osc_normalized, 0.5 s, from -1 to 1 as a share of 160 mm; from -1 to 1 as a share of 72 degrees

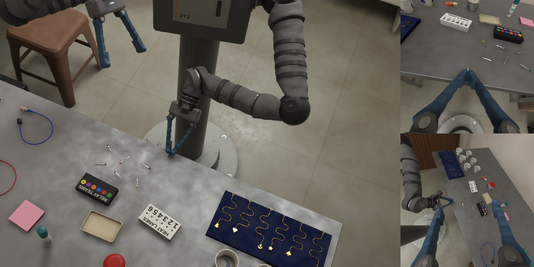R 391 -176 392, 54 42 -73, 81 -50 31, 124. L 443 -25 20, 74 -18 -64, -24 -97 0, 0. Camera 1210 86 1320, -55 -2 -84, -15 99 8

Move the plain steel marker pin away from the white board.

[0.000, 0.000, 0.000, 0.000, 0.000, 0.000, -1.00, -0.026, 0.004, 0.001, 0.000, -0.005, -0.005, 1.00]
